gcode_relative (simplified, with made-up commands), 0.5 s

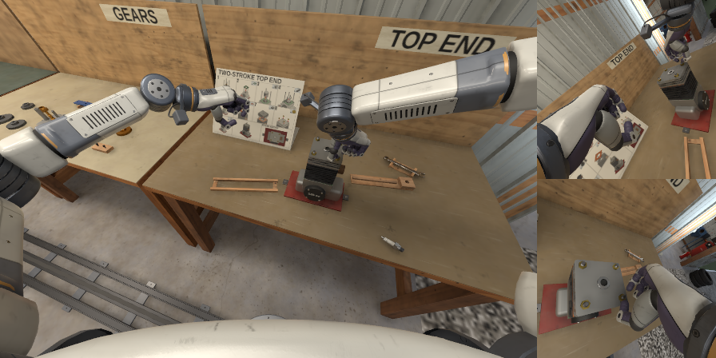R 544 -211 228, 0 0 -100, 56 -83 0, 10, tips 17 29 106, 18 65 108, 6 43 74, -10 40 66, -22 39 60. L 639 84 292, 22 -45 -87, -39 77 -50, 10, tips 18 -29 106, 18 -65 108, 6 -44 74, -10 -40 66, -21 -39 59. Base. Head 0 50. Camera 126 -1 632, 64 0 -77, 0 -100 0

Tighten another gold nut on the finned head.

T1 G91 G1 X-0.8 Y-1.5 Z-12.6 A0.0 B0.0 C1.4 S2.7
T1 M100 (thumb) 0.0 3.8 0.0
T1 M100 (index) 0.5 -7.1 0.1
T2 G91 G1 X0.0 Y0.0 Z0.0 A0.0 B0.0 C0.0 S10.5
